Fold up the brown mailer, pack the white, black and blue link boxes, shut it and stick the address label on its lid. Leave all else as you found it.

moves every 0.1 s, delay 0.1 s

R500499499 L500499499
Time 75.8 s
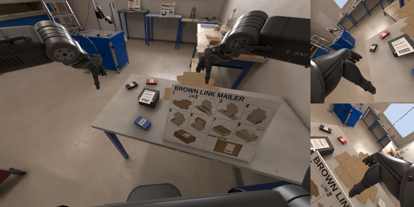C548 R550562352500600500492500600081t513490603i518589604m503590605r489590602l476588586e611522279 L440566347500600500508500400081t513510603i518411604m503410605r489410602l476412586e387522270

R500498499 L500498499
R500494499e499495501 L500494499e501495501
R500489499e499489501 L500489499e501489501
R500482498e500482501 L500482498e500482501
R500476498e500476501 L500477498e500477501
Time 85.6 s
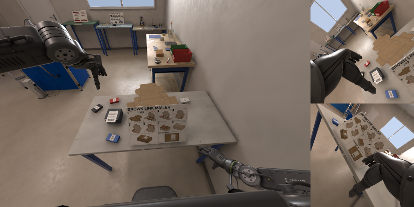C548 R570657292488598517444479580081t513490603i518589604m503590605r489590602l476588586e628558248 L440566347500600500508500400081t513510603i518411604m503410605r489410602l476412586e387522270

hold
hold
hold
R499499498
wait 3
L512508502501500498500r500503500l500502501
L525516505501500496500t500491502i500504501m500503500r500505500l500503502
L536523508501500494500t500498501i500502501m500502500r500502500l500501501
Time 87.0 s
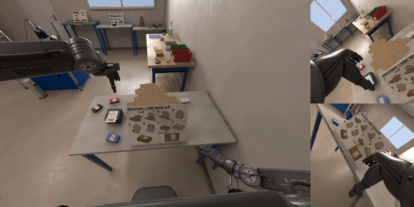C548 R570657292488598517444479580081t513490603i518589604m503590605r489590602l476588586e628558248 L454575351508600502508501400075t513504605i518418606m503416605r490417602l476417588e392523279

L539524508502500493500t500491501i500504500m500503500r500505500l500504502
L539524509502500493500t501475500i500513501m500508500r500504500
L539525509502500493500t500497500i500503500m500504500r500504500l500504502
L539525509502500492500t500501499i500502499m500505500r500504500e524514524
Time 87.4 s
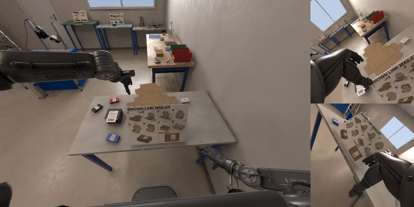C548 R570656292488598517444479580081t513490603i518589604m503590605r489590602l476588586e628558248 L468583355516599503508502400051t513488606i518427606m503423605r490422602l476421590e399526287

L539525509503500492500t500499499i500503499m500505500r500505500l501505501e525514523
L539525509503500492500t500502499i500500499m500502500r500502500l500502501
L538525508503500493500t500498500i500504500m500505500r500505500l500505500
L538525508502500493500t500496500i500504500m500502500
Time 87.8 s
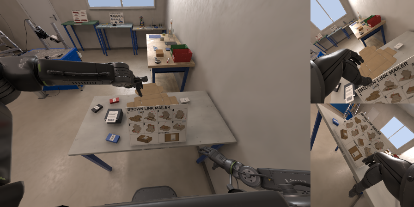C548 R570657292488598517444479580081t513490603i518589604m503590605r489590602l476588586e628558248 L481592358524597505508504400051t513491605i518428605m503427605r490427602l477426592e407530295

L538526509502500493500t501484498i500510500m500505499r500506500l500505500
L536529509502500492500t500498500i500503500m500504500r500503500l500502500
L533535507503500491500t500491499i500506500m500505500r500502500e523530515
L525547505503500490500t499506500i500498500m500502500e518539512
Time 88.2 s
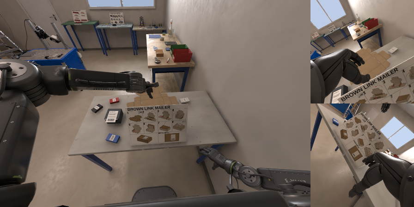C548 R570657292488598517444479580081t513490603i518589604m503590605r489590602l476588586e627558248 L494601362532595507508505400037t513483604i518435605m504432605r490432602l477431592e416538301

L518556503503500490500t499505500m500501500e511546508
L509546501
L503526500502500496500
hold
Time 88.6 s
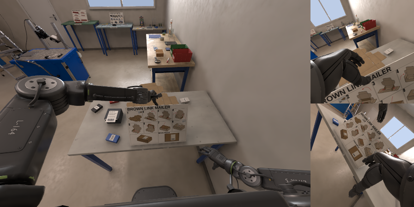C548 R570656291488598517444479580081t513490603i518589604m503590605r489590602l476588586e627557248 L501616363540591509508506401041t512487604i518434605m504434605r490433602l477431592e421551305

L499501498
hold
hold
L499512499t500497500i500501500r500503500l500502500
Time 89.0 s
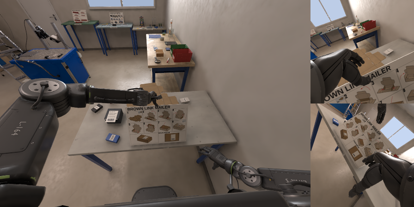C548 R570656292488598517444479580081t513490603i518589604m503590605r489590602l476588586e627557248 L501617363541591510508507401042t512488604i518433605m504434605r490433602l477431592e421553305

L499523499t501489499i500505500m500502500r500505500l500505500
L499530499t500495500m500505500l500504500
L499528499t501492499i500505500m500503500r500505500l500505500
L498522499t500501500i500501500r500502500l500501500e505514500
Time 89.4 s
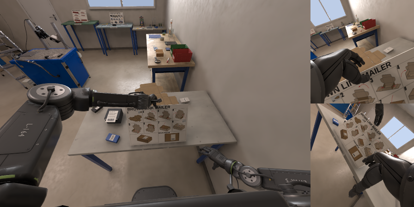C548 R570656292488598517444479580081t513490603i518589604m503590605r489590602l476588586e627557248 L501624363541591510508507401031t513481604i518438605m504437605r490437602l477435592e421557305

L498516498i500501500m500502500r500503500l500503500
L498509499t501489498i500507499m500504500
Lt500500501i500502500m500502500
Lt500496500i500502500m500501500
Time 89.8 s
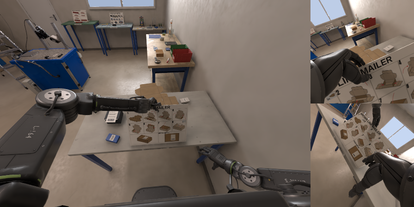C548 R570657292488598517444479580081t513490603i518589604m503590605r489590602l476588586e627558248 L501630363541591510508507401023t513476603i518442605m504440605r490440602l477438592e422562305

Lt501488497i500507499m500505499r500503500l500503500
Lt499501500i500502500m500504500
Lt500493498i500504499
Lt499508502i500497501
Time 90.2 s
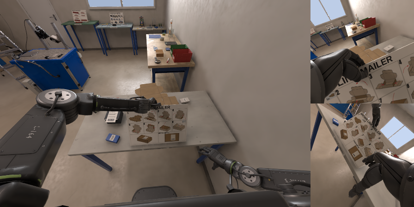C548 R570657292488598517444479580081t513490603i518589604m503590605r489590602l476588586e627558248 L501631363541591510508507401014t513472603i518446605m504444605r490443602l477441592e423562305

Lt500503502i500500501m500502501r500503500l500503500
Lt500502501m500501500
Lt501487496i500507498m500504499
Lt500499500i500501500m500501500
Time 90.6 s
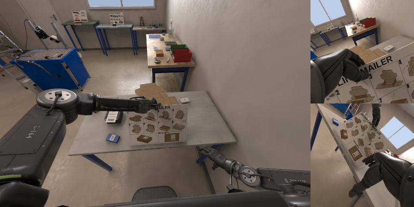C548 R570657292488598517444479580081t513490603i518589604m503590605r489590602l476588586e627558248 L501630363541591510508507401017t513474604i518446605m504445605r490446602l477444592e423562305

Lt499501501i500502500m500502500r500503500l500503500
Lt500503501i500499500m500499500r500505500l500505500
Lt501494498i500504499m500502499r500502500l500502500
Lt501491497i500505499m500503499
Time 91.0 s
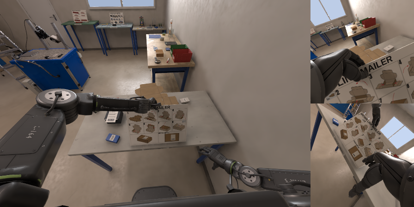C548 R570657292488598517444479580081t513490603i518589604m503590605r489590602l476588586e627558248 L501630363541591510508507401012t513472604i518448605m504447605r490449602l476447592e423562305

Lt500500501i500499500m500500501
Lt500498500i499500500m499500500r500502500l500503500
Lt500497499i500501500
Lt500493497i500504499m500502499r500504500l501504500
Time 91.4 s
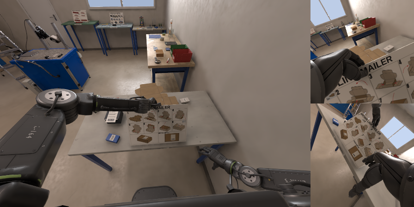C548 R570657292488598517444479580081t513490603i518589604m503590605r489590602l476588586e627558248 L501630363541591510508507401007t513469604i517450604m503448605r490449602l476447592e423562305

Lt500497499i500502500
Lt500497499
Lt500497499i500503499
Lt500495499i500504499m500501500
Lt500494498i500504498
Lt500492498i500505499m500502500l500501500
Lt501491497i500506498r500501500
Lt501491497i500507498m500502500
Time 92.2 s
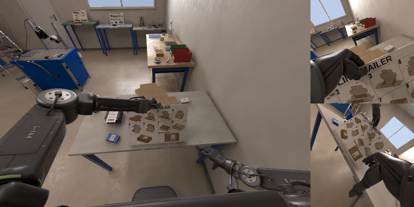C548 R570657292488598517444479580081t513490603i518589604m503590605r489590602l476588586e627558248 L501630363541591510508507401002t514465603i517451605m503451604r490453602l477451592e423562305

Lt501489496i499509497m500503499r500502500l500502500
Lt501488495i499510496
Lt501487495i499511496l500502499
Lt501486494m500503499r500501500l501502499
Lt501485493i500512495
Lt501484492i500513495
Lt501482492i500514495m500503499r500501500l500501500
L499499498t501482491i499514494
Lt501481490m501504498
L499499498t501479489i498516493m501505498r500501500
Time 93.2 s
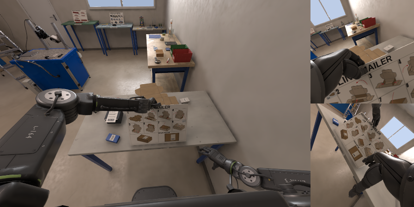C548 R570657292488598517444479580081t513490603i518589604m503590605r489590602l476588586e628558248 L501630363541591510508507401000t514464603i518451605m503454604r490456602l477453592e423562305

hold
Lt502478488i501517492l501502499
Lt503477487i503518492m500506497
hold
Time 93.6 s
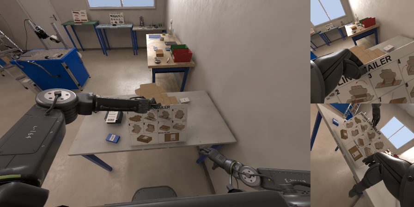C548 R570657292488598517444479580081t513490603i518589604m503590605r489590602l476588586e627558248 L501630363541591510508507401000t513463602i513452605m504454604r490456603l477453592e422562305

L499497495t503475486i502519492l501501500
L500493489502500500500
L501489480504500500500t501474485i498520491m501507497r500501499l499501500
L501486472505500500500t501473484i498521489
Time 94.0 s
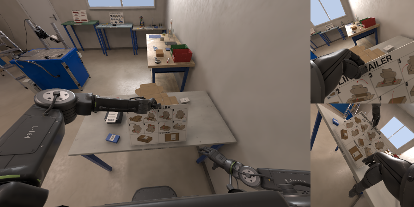C548 R570657291488598517444479580081t513490603i518589604m503590605r489590602l476588586e627558248 L501629361541591510508507401000t515462602i518452605m503454604r490456603l478453592e422562304

L502484465506500500500m500507496r501506497e489500496
L502484460507500500500l501502500e489499496
L502481458507500500500e489497496
L502476458507500500500e492495497
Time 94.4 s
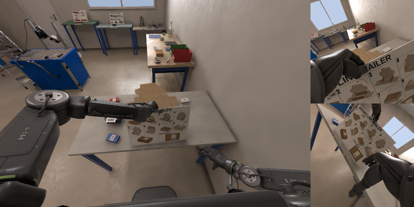C548 R570656291488598517444479580081t513490603i518589604m503590605r489590602l476588586e628558248 L502624351541590517508515401000t515462602i517452605m503454604r490457602l477454592e418562303

L502474463506500500500
L501478470t500474484r500502499l499501499
L500478480502500501500
L500474489
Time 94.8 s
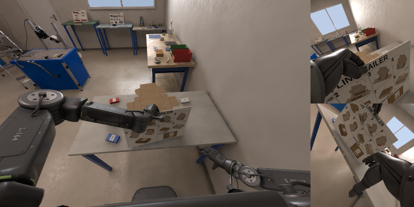C548 R570657292488598517444479580081t513490603i518589604m503590605r489590602l476588586e627558248 L503617339541589522508521403000t515463603i517452605m503455603r490459601l478456591e415560302

L497474496501503500500e492483498
L491481501501509500500e483483493
L486491503500514500500e477484489
L482496504500516500500
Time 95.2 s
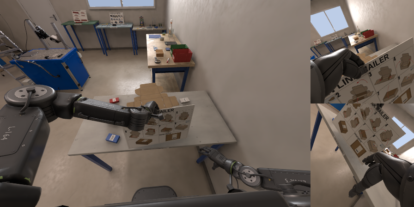C548 R569657292488598517444479580081t513490603i518589604m503590605r489590602l476588586e627558248 L502610338541589522505522403000t515462602i517452605m503455603r490458601l477456591e412556301

L480498505500517499500
L480498505500517499500
L481499505500517500500
L482499504500517500500t499474484i499521489
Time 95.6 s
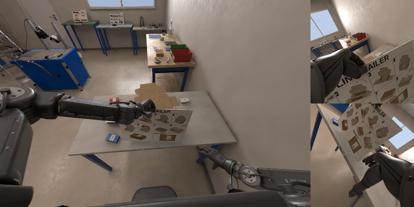C548 R570656292488598517444479580081t513490603i518589604m503590605r489590602l476588586e628558248 L496610340545588512485521404000t515463603i517452605m503455603r490458601l477456591e404552296

L482499505500517500500
L482498505500517500500
L482498505500517500500
L482498505500517500500
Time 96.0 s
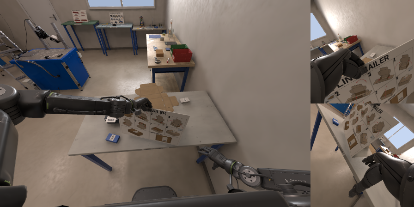C548 R570657292488598517444479580081t513490603i518589604m503590605r489590602l476588586e628558248 L491610342546589503466521408000t515463603i517452605m503455603r490458601l477456591e398548292

L484498504500514500500
hold
L495498500500504500500
hold
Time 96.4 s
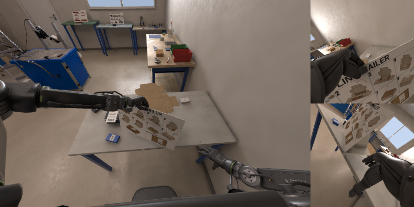C548 R570656292488598517444479580081t513490603i518589604m503590605r489590602l476588586e628558248 L486610343546589497453521414000t515463603i517452605m503455603r490458602l477456591e398541291

hold
hold
Lt498474484m501506497r500502500
B503500494
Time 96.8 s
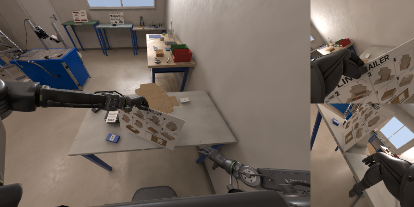C548 R570656292488598517444479580081t513490603i518589604m503590605r489590602l476588586e628558248 L486610343546589496452521415000t515463603i517452605m503455603r490458602l477456591e398540291

B508499483
Lr500499500 B514498470
B519496458
B525495447
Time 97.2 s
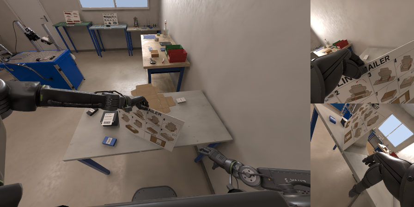C547 R570656292488598517444479580081t513490603i518589604m503590605r489590602l476588586e628558250 L486610344546589496452521415000t514462602i517452605m503455604r489457602l477456591e398540290

Li499522488r501503499 B529495437
B533494430
B535493424
B537492420
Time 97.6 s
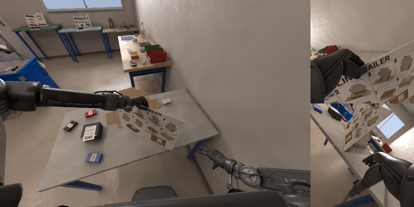C548 R570656292488598517444479580081t513490603i518589604m503590605r489590602l476588586e627558250 L486610343546589496452521415000t514462602i517452605m503455604r490457602l477456591e397540287

B537492418
B537492418
B536493421
B535494425
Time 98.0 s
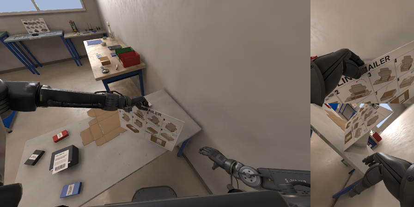C548 R570656291488598517444479580081t513490603i518589604m503590605r489590602l476588586e627558250 L486610343546589496452521415000t514462602i517452605m503455604r490457602l477456591e397540286

B532494432
B527495440
B522496450
B518497462
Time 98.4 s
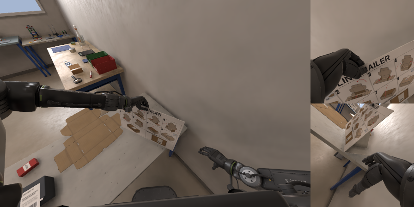C548 R570657291488598517444479580081t513490603i518589604m503590605r489590602l476588586e627557248 L486610342546589496452521415000t514463602i517453605m503455604r490457603l477456591e397540287

Lt498474485r500502499 B512498474
B506499487
hold
hold
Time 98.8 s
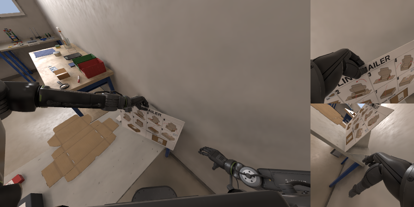C548 R569657291488598517444479580081t513490603i518589604m503590605r489590602l476588586e627557247 L486610342546589496452521415000t514463603i517453605m503455604r489457603l477456591e398540290

hold
hold
hold
L499500512500504500500
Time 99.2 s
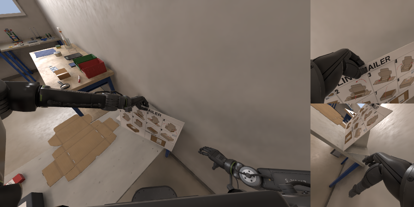C548 R570656292488598517444479580081t513490603i518589604m503590605r489590602l476588586e628558248 L486610343546589496452521415000t513463603i517453605m503455604r489457603l477456591e399540291

L498500524500507500500
L498499534501510500500
L498500536501511500500
L498506526501508500500
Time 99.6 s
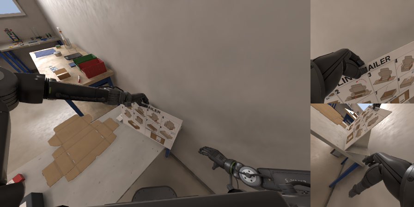C548 R570656292488598517444479580081t513490603i518589604m503590605r489590602l476588586e628558248 L486610351546589492446521419000t513463603i517453605m503455604r489457603l477456591e405536295

L499514513
L498520503
L498522498
L498521498
